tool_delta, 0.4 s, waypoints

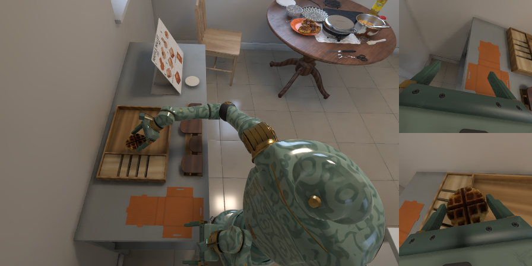R -270 925 556, -74 60 -30, -37 1 93, 92. L -8 891 104, -76 64 4, 1 -6 100, 110. Base. Camera 1049, 3 84 55, 100 -4 0

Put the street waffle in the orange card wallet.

R463372479539499470498 L500499500 B500500500
